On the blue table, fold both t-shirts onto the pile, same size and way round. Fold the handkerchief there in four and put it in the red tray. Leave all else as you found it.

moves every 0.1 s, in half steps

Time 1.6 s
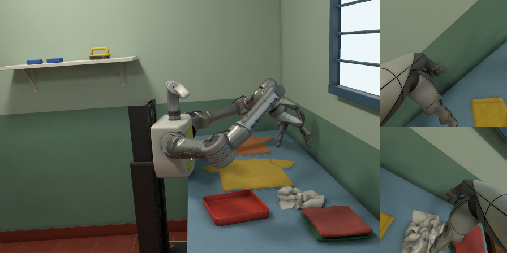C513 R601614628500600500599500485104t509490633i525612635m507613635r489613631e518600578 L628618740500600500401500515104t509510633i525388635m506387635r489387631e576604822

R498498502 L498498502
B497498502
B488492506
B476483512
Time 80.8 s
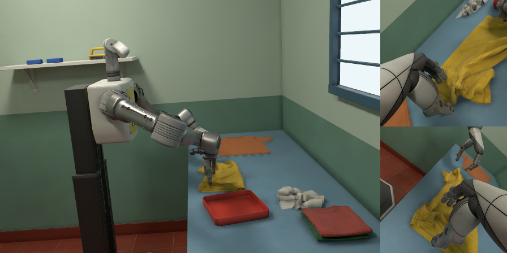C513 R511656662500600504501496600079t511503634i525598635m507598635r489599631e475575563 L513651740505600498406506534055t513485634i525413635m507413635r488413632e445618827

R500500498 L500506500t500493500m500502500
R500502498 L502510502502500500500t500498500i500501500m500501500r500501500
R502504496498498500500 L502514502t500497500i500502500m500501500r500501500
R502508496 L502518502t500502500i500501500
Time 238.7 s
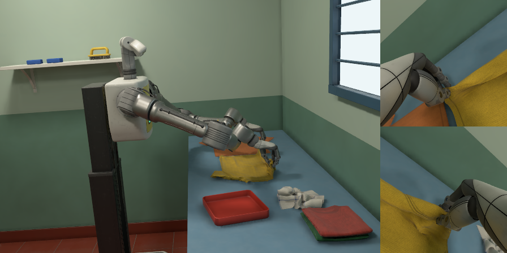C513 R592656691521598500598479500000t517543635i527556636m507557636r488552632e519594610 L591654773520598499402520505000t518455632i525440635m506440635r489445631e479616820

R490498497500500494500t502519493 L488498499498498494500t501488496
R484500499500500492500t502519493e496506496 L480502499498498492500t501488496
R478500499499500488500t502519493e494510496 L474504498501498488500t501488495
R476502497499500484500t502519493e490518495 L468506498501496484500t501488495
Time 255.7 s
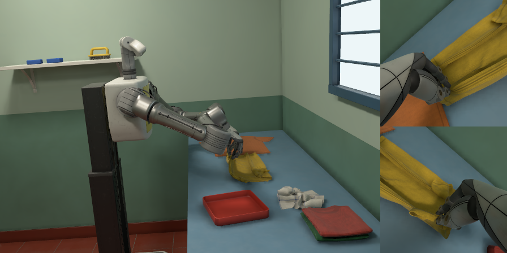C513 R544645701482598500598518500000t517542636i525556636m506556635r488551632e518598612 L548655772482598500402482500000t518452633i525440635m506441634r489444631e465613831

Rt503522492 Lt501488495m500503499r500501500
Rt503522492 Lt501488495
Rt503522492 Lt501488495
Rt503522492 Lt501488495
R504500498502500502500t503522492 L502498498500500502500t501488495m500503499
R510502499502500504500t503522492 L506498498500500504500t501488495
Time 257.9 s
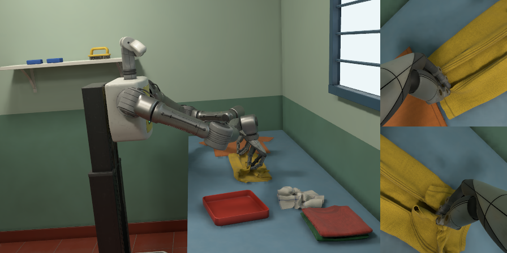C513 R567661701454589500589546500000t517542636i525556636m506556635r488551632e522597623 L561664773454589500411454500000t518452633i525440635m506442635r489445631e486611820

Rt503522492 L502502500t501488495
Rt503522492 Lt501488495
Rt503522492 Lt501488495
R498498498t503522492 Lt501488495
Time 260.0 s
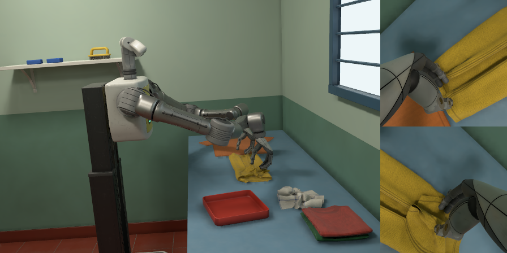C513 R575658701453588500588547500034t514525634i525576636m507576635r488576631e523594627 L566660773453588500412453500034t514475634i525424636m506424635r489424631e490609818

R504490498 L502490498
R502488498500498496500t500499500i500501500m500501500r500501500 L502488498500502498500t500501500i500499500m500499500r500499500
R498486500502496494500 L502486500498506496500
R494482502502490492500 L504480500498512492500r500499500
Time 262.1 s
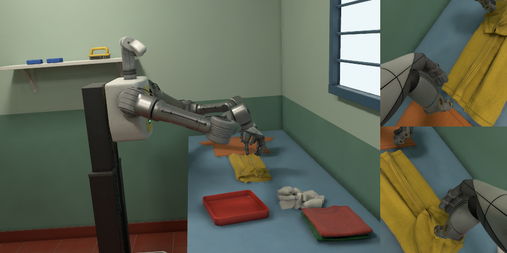C513 R570645710482598493590519539039t514523634i525578636m507579635r488579631e523591620 L574648775483598509413481546039t514477634i525422636m506422635r489421631e485603826

R478494539506470492500 L510496503494526494500
R477496547506470494500 L510498503494526494500
R477496553506470494500e507496524 L508498500494526494500
R475496557506470494500 L508496500494526494500
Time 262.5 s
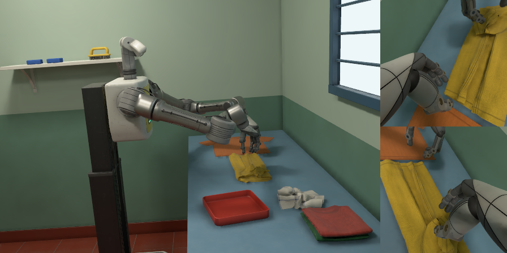C513 R565645720488599493580513559040t514523634i525579636m507579635r488579631e524591623 L576648775489599508423486563040t514477634i525421636m506421635r489421631e485602827

R474496559506470494500 L508496502494528494500
R472496562506470494500 L508496502494528494500
R474496565506470494500 L506496500494526496500
R476496567506470494500 L506498500492526496500
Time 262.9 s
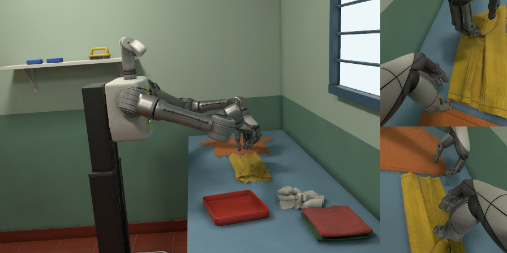C513 R560644734494600495565508576040t514523634i525579636m507579635r488579631e525591630 L579648776494600505437492577040t514477634i525421636m506421635r489421631e486600827

R476496565506470492500 L504498500492526494500
R478498563506470492500 L502498500494526494500
R480498561506470494500 L502498500496526496500
R483498557506474496500 L500498498496524496500
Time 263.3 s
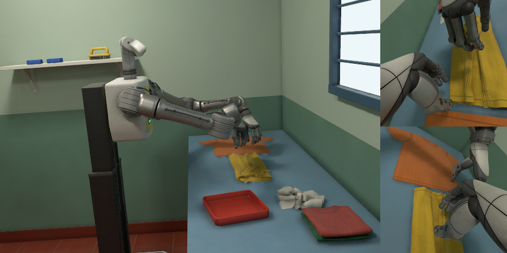C513 R556644748499600498547502588040t514523634i525579636m507579635r488579631e526591639 L580648776499600502453498588040t514477634i525421636m506421635r489421631e488600826

R485502555504478498500e503488548 L500500498498522498500
R485510553502480498500 L500504498498520500500
R487516555500480498500 L500508496500520500500
R489522555502480500500 L498512496500518500500
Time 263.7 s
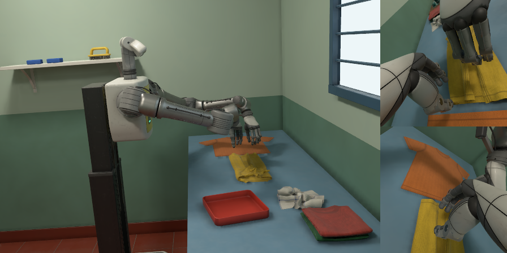C513 R553647760500600499532501595040t514523634i525579636m507579635r488579631e526589650 L580649776500600500468500595040t514477634i525421636m506421635r489421631e491599824

R489524553502482500500 L498514496500518500500
R489524545500484500500 L498514494500516500500
R492520538500486498500 L498510494502514500500
R494514530502490498500 L498508496502510500500
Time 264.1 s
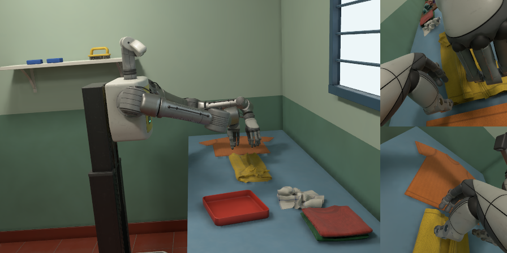C513 R552652770500600499520501598040t514523634i525579636m507579635r488579631e523589662 L581653776500600500479500598040t514477634i525421636m506421635r489421631e494600821

R495510518502494500500 L498504496500508500500
R496504508
hold
hold
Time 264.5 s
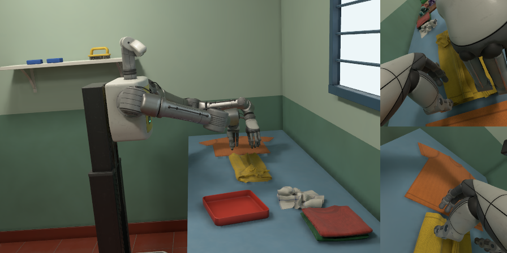C513 R551654773500600500517500599040t514523634i525579636m507579635r488579631e522590665 L581654775500600500483500599040t514477634i525421636m506421635r489421631e494600820

hold
hold
hold
R498496496
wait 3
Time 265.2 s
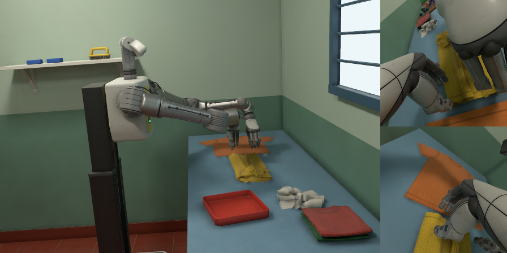C513 R551654773500600500517500598040t514523634i525579636m507579635r488579631e522590665 L581654775500600500483500599040t514477634i525421636m506421635r489421631e494600820

R498502498t500499500i500501500m500501500r500501500 L496502498t500501500i500499500m500499500r500499500
R498506498500498498500 L496506498
R496512500500496498500 L496512498500502500500
R498516500498494500500 L494516500498504500500
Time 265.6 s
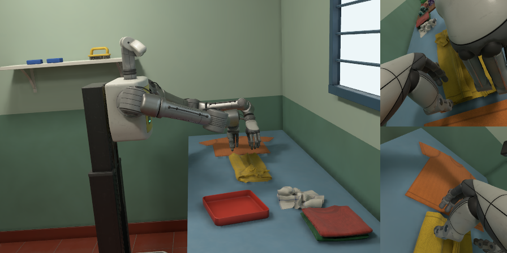C513 R551656773500600500515500599041t514522634i525579636m507580635r488580631e522590665 L580656775500600500484500599041t514478634i525421636m506421635r489420631e494601819

R498522500498494500500 L492520500498504500500
R498522502500494500500 L494522498498504500500
R496524502500494500500e493500520 L494524498498504500500
R498524502500494500500e495494522 L492526498496504500500
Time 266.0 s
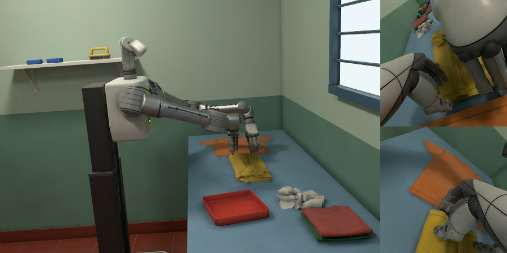C513 R551661774500600499511501599041t514522634i525580636m507580635r488580631e520591668 L579661775500600498487502599041t514478634i525421636m506421635r489420631e494603818

R498524500498494500500e495494524 L492524498496504498500
R498524502498494500500e491496523 L494524500498504498500
R498520502500494498500e493496524 L494520500498504500500
R498518500500496498500e493498522 L494518498498504500500
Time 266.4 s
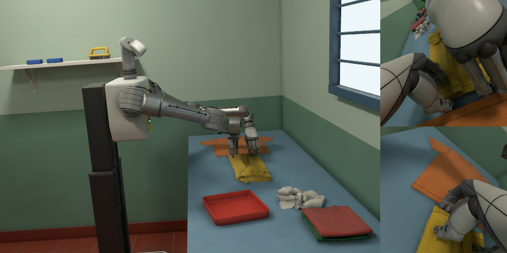C513 R552667775500600498506502600041t514522634i525580636m507580635r488580631e520590672 L578667775500600495490505599041t514478634i525421636m506421635r489420631e494606817

R498512498500498500500e495498520 L496512498
R496508500500498500500e495496518 L496508498500502500500
hold
Rt500502500i500498500m500498500r500499500 Lt500498500i500502500m500501501r500502500
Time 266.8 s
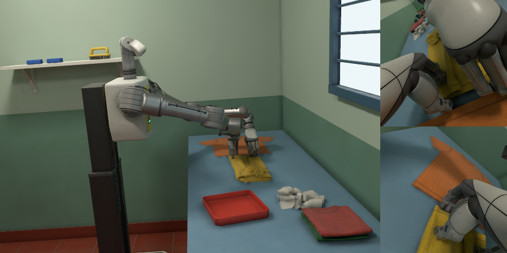C513 R552668775501600498505502600042t514522634i525579636m507580635r488580631e519589674 L578668775501600495491505599041t514478634i525421636m506421635r489420631e494606816

R498500496t500504500i499497500m500499500r500495500 L498502496t500496499m501500500r500504500
R496500492t501511498i499493498m500497499r500494500 L498502494t501491499i500505499m500501500r500506500
R496500492t501518496i499490498m500496499r500494500 L498502494t501486497i499508498m500503499r500505500
R496500492t501517496i499491498m500495499 L496502494t501484496i499510498m500504499r500504500
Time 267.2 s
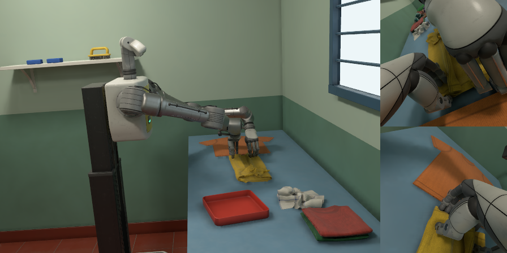C513 R552668774501600498505502600024t516533632i524571634m507576634r488574631e520589673 L579668774500600495491505599026t516468633i524426634m506424634r489426631e494606815

R496500492t500512497i500494499m500496499r500497500 L496502494t501487497m500504500r500503500
R496498492t500507498i500495499m500496499r500497500 L498500494t500492498i500507499m500503500r500503500
R496498492t499505500m500496500r500496500 L498500494t499495499i500505499m500503500r500503500
R496498492t499504500i500497500 L498500494t499496499i500505499m500503500r500504500
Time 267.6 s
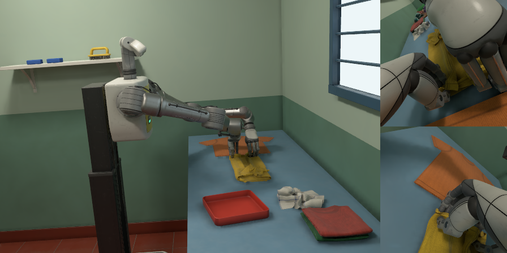C513 R552669773500600498505502600010t517542631i524565633m507571634r488570631e520589672 L579668773500600495491505599011t518458630i524433633m506429634r489430631e494607815

R498498492t499504500i500497500m499497500r500497500 L496500492t499496499m500503500
R498496492t499505499i500496500m499496500r500496500 L496500492t499496499i500504499r500503500
R496496494t499505498i500496499m500496499r500496500 L498500492t499496499i500504499m500502500r500502500
R496498494t499505498i500496499m500496499r500496500 L498498492t499496500i500504500r500502500
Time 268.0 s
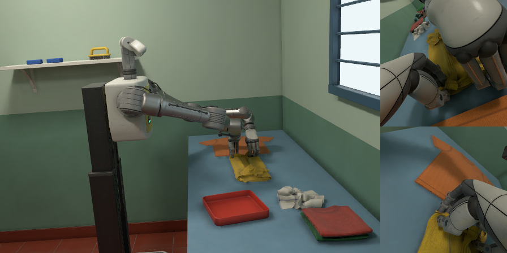C513 R552668772501600498505502600005t518545630i524563633m506568634r488566631e521589670 L579668772500600495491505599006t518457630i524436633m506433633r489433631e494607815

R496500492t499505498i499496499m500496499 Lt499496499
R497500490t499504499 L496500494t499495499i499504500m500501501r500502500
R497500490t499504499r500499500 L496500492t500493498i499505499m500502500r500502500
R497500490t499505499i500496499m500498500r500498500 L498500492t500493498r500502500
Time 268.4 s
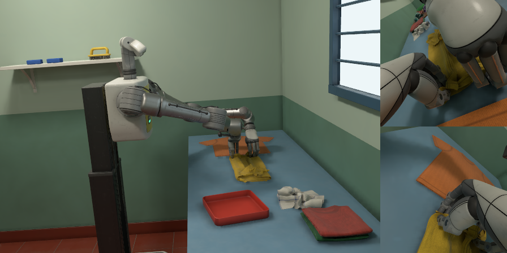C513 R552669771501600498505502600003t518545630i524562633m506566634r488564631e521589669 L579668771500600495491505599005t518457631i524437634m506434633r489436631e495607814

R496500492t499505499i500495499 L498502494t500492498i500505499m500502500r500502500
R496500492t499505499m500497500 L498502494t500492497m500502500r500502500
Rt499506498r500498500 Lt500492497
Rt500506498i499494498m500496499 Lt500491497i499505498m500502500r500502500
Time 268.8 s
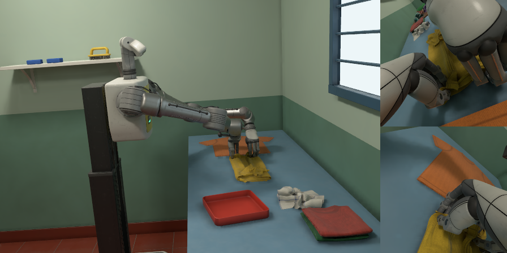C513 R551669770501600498505502600002t518546631i524562634m506565634r488562631e522589667 L579668771500600495491505599004t517457632i524438634m506435633r489438631e495607814

Rt500507498r500498500 Lt500491497
Rt500507498 Lt500491497
Rt500507498i499493498r500498500 Lt500491497i500506499m500502500
Rt500507497 Lt500491497
Rt500507497m500496499 Lt500491497
Rt500507497 Lt500490497i499506498m500502500r500501500
Rt500507498 Lt500489497
Rt500508498 Lt500489497i499506498
Rt500508497i500493498r500499500 Lt501489496i499507498m500503499r500501500
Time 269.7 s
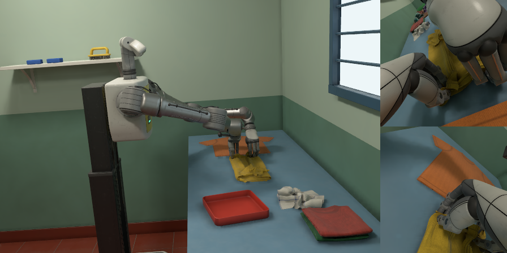C513 R551669770501600498505502600001t518546632i524562635m506564635r488561632e522589667 L579668771500600495491505599004t517457633i524439635m506437634r489439632e495607814

Rt500508497i500492498m500496499r500498500 Lt501488496r500502500
Rt500508497 Lt501488496
Rt500508497 Lt501488496
Rt500509497i498492497m500496498r500498499 L498502498t501488495
R496494494t500509497 L498496494t501488495i499508497m500504499
R497486490t500509496 L497488490502500500500t501488495
R497474484500502500500t500509496 L497476484504498500500t501488496
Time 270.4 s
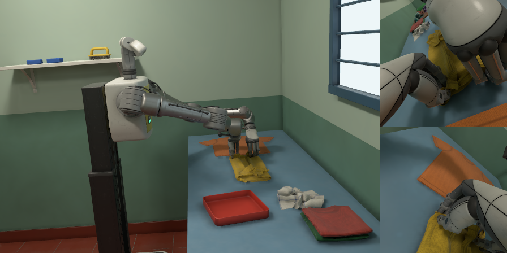C513 R551668769500600498505502600000t518545632i524561635m506563635r488559631e522589666 L579667770500600495491505599003t517457632i525439635m507437634r489441632e495607814

R497462480502506500500t500510497m500496499 L499464480t501488496
R495456476502506500500t500510497e516474469 L498456474504498498500t501488496r500501500e512480505
R496454472502506500500t500510497 L498452472504498500500t501488496e512480503
R496452470502506502500t500510496i499491497m500495498r500499500 L498452470504496500500t501488496e514482499
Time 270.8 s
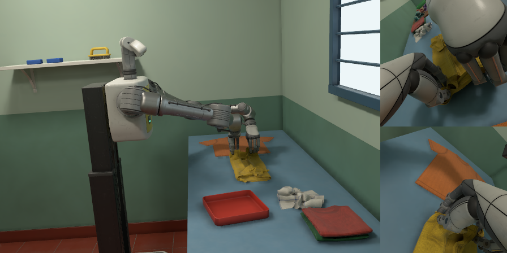C513 R551659764501600499509501600000t518546632i524561635m507563635r488558631e526583658 L579659765500600498489502599003t517457633i525438635m507438634r489442632e496604816

R498454470502506502500t500510496 L498454466504498500500t501488496e514486493
R498456466502502500500t500510496 L498456464506498500500t501488495
R496458464504500500500t500510496r500498500 L498458464506500500500t501488495
R496458462506500500500t500510496 L498458462504500500500t501488495
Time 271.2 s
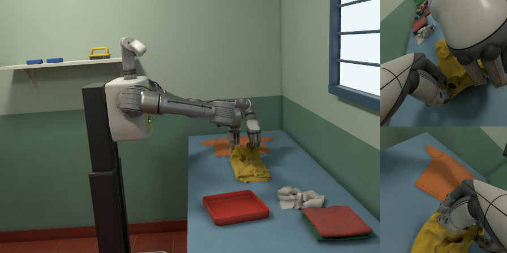C513 R551650758500600501512499599000t518546632i525561635m507563635r488558632e529579649 L579650758500600502488498599003t517457633i525438635m507438634r489442632e498600815

R496458460506500500500t500510496 L496458460504500500500t501488496
R496460460504500500500t500510496 L497460458504500500500t501488496
R497462458504500502500t500510496 L497462458506500498500t501488496
R497466458506500502500t500510496 L497464458506500498500t501488495
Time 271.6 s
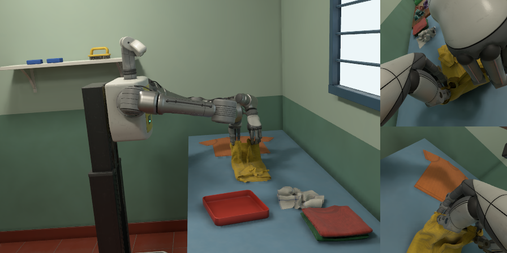C513 R551642750500600505512495599000t518546632i525561635m507563635r488557632e530575638 L579642750500600506488494599003t517457633i525438635m507438634r489442632e502598813

R497468456506500500500t500510496 L499464458506500500500t501488495i499509497
R497468454506500500500t500510496 L497468454506500500500t501488495
R497470452508500500500t500510496 L497470452508500500500t501488496
R497472450508500500500t500510496e493482444 L497472450508500500500t501488496
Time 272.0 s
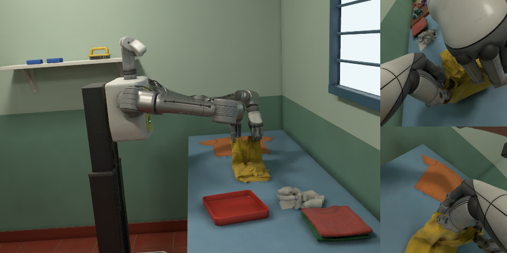C513 R551635740500599511512490599000t518546632i525561635m507563635r488557632e529573626 L579636741500599511488489599003t517457633i525439635m507438634r489442632e507595808

R497474450508500500500t500510496e493484449 L497472450508500498500t501488496
R497476454506500500500t500510496 L497476454506500498500t501487495r500501500
R496482460506500500500t500510496 L496480460506500500500t501487495m500504499
R496486470t500510496 L498484468504500500500t501487495
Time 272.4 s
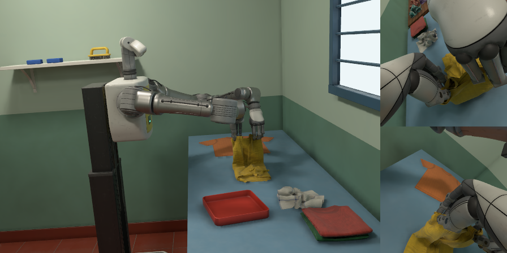C513 R551630731500599516512484598000t518546632i525561635m507563635r488557632e527570614 L579631732500599516488484598003t517457633i525439635m507438634r489442632e512592803

R497490478504500500500t500510496 L497490478504500500500t501487495
Rt500510496 L499494490t501487495
Rt500510496 Lt501487495
R496498500t500510496 Lt501487495
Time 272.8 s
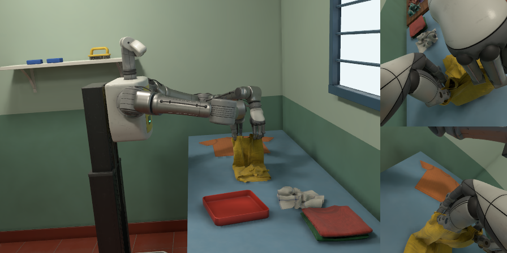C513 R552629728500598518512483598000t518546632i525561635m507563635r488557632e526570611 L579630729500598518488482598002t517457633i525439635m507438635r489442632e514591800

Rt500510496 Lt501487495
Rt500510496 Lt501487495
Rt500510496 Lt501487495
Rt500510496 Lt501487495
R498500498t500510496 L496498498t501487495
R496500492t500510496 L497500490502500498500t501487495
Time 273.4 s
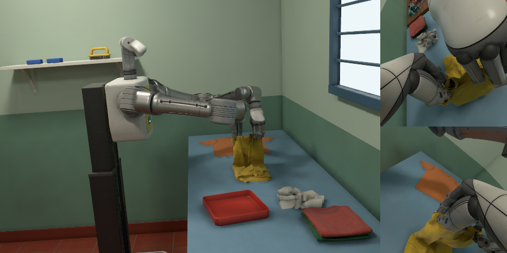C513 R552629728500598517512483598000t518546632i525561635m507563635r488557632e526570611 L579630729500598518488482598002t517457633i525439635m507438635r489442632e514591800

R497502482502500500500t500510496 L497502480t501487495
R498504468506500500500t500510496 L500504468504500500500t501487495
R499508458508500500500t500510496 L498506460508500500500t501487495
R497514452508500500500t500510496 L499510452510500499500t501487495
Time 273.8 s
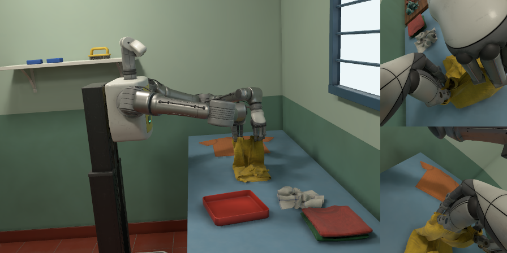C513 R552631723500598521512480597000t518546632i525561635m507563635r488557632e524571605 L579631723500598521488479597002t517457633i525439635m507438635r489443632e516591796

R497516448510500501500t500510496 L499514448508500498500t501487495
R497518448510500501500t500510496 L497518448508500498500t501487495
R497520450510500501500t500510496 L497518450510502499500t501487495
R495522454508500500500t500510496 L497518452510500499500t501487495
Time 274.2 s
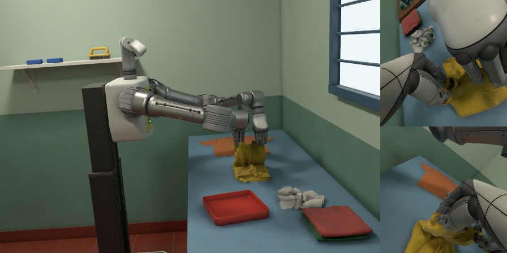C513 R552635712500596528512473595000t518546632i525561635m507563635r488557632e519574594 L579635713500596528488472595002t517457633i525439635m507438635r489443632e520592786

R497522454508500500500t500510496e480504467 L497522452508500498500t501487495
R497526456510500501500t500510496e480504469 L499524454508500498500t501487495
R497528456510500499500t500510496 L497528456510500499500t501487495
R496532460510500499500t500510496 L497530458510500499500t501487495
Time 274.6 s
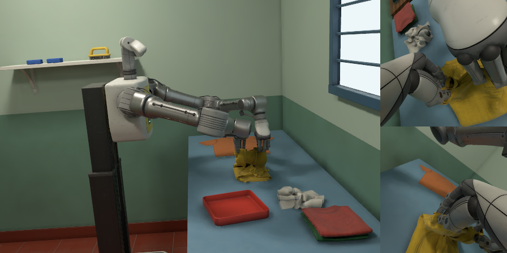C513 R552640703500594534512466593000t518546632i525561635m507563635r488557632e514576587 L579640703500594535488466593002t517457633i525439635m507438635r489443632e522593775

R496534460510500501500t500510496 L496532460510500499500t501487495
R494536462508500500500t500510496 L498534462510500499500t501487495
R496536462508500500500t500510496 L498536462508500498500t501487495
R496536464508500500500t500510496 L496538464508500498500t501487495
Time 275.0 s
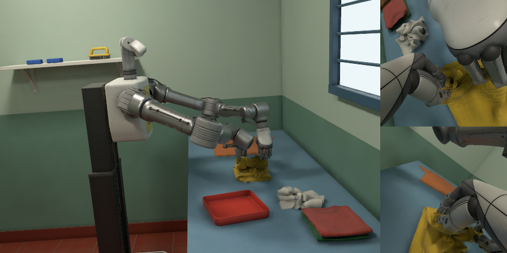C513 R552648694499591541512459591000t518546632i525561635m507563635r488557632e507584580 L580648695500591541488459590002t517457633i525439635m507438635r489443632e524594764

R496536466508500500500t500510496 L496536466506500498500t501487495
R498534472506500498500t500510496 L498532470506502498500t501487495
R497532478504500500500t500510496 L497528476t501487495
R497524484504500500500t500510496 L497522484504500498500t501487495
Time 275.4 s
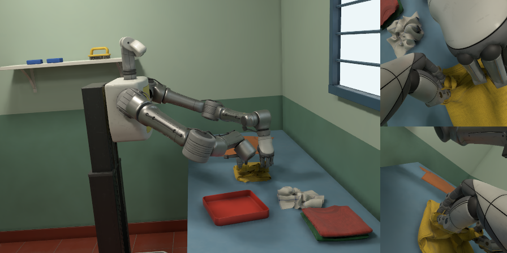C513 R552655687499589546512455588000t518546632i525561635m507563635r488557632e500595577 L580655688500589546488455588002t517457633i525439635m507438635r489443632e523596755

R497516490t500510496 L496516492t501487495
R498506496t500510496 L496506496t501487495
Rt500510496 Lt501487495
R498498502t500510496 Lt501487495
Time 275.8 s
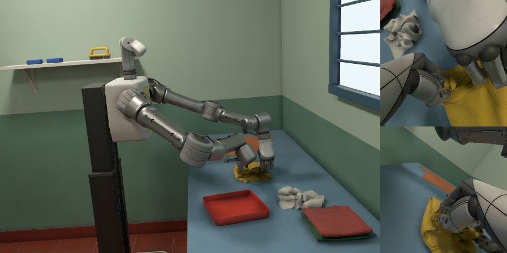C513 R552658686499588547512454588000t518546632i525561635m507563635r488557632e498598577 L579658686501588547488454588002t517457633i525439635m507438635r489443632e523596752

Rt500510496 Lt501487495
Rt500510496 Lt501487495
Rt500510496 L498498502t501487495
R498498504t500510496 L498498504t501487495
R498498506t500510496e506500506 Lt501487495
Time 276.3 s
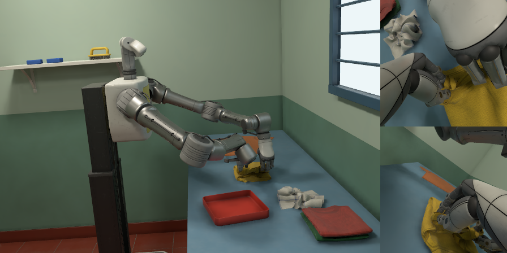C513 R552658686499588547512454588000t518546632i525561635m507563635r488557632e498598577 L579658686501588547488454588002t517457633i525439635m507438635r489443632e523596752

Rt500510496e506500506 L498498504t501487495
Rt500510496 Lt501487495
Rt500510496 Lt501487495
Rt500510496 Lt501487495
Rt500510496 Lt501487495
R498500506t500510496 L498500504t501487495
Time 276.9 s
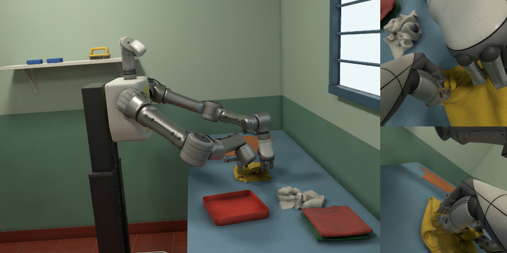C513 R552658686499588547512454588000t518546632i525561635m507563635r488557632e498597577 L579658687501588547488454588002t517457633i525439635m507438635r489443632e523596752

R497502512t500510496 L498504506t501487495
R497504516t500510496 L498506508t501487495
R499504518t500510496 L498504508t501487495
Rt499504498i499495498m500499499r500504500 Lt500493497i499504498m499500499r500496500
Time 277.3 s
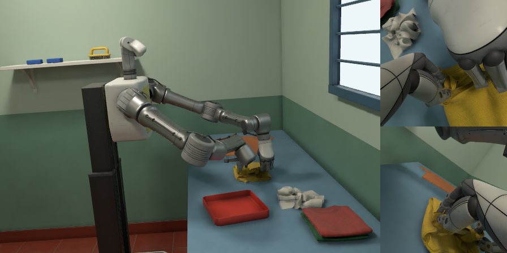C513 R552659689499588547512454588000t518546632i525561635m507562635r488557632e499598579 L579659688501588547487454588002t517457633i525439635m507438635r489443632e522597753

R498496504t498491501i500506500m500508500r500513500 L498494500t498506500i499493500m500492500r500487500
R496492498t496479502i500515500m500515500r501518500 L498492498t497518501i500484501m500485501r500483500
R496490496t496478502i501518500m500515500r501513499 L496492498t497520501i500483501m500484501r500487499
R498492498i500513500r500511500 L496492500t497516501m500490501r500489500
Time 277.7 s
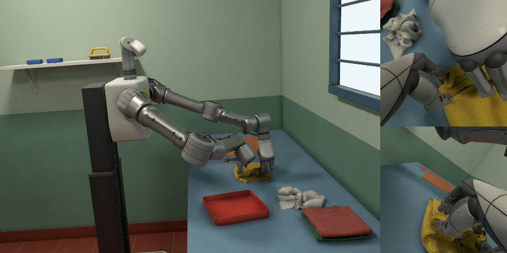C513 R552658688500588547512454588029t515529634i525574635m507575635r489573631e499597579 L579658687501588547488454588029t515471634i525426636m507425635r489427631e523597753

R498492498i500505500 L498490500t499507500m500496500
R498492498t500498500 L498492498t500502500i500499500
R498492498r500502500 L498492498
R498492498 L496492498
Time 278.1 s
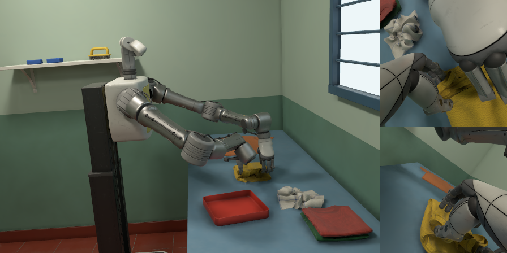C513 R552657688500588547512454588040t514522634i525579635m507579635r488579632e499597578 L579657686501588547488454588040t514478634i525421636m507421635r489421632e523596752

R498492498 L498492500
R498492498 L498492500
R498492498 L498492500
R496492498 L496492498
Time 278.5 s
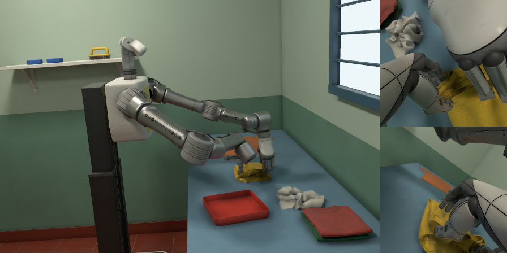C513 R552656687500588547512454588040t514522634i525579635m507579635r489579631e499596577 L580656686501588547488454588040t514478634i525421636m507421635r489421632e523595752

R496492498t500499500i500502500m500501500r500502500 L496492498t500501500i500499500m500499500r500499500
R498488496498500500500t500498500m500502500e506486498 L498486502498500502500m500498500r500498500
R499480490494500500500 L498478508494500502500
R497468482488500499500t500499500 L499468518486500501500t500501500i500499500
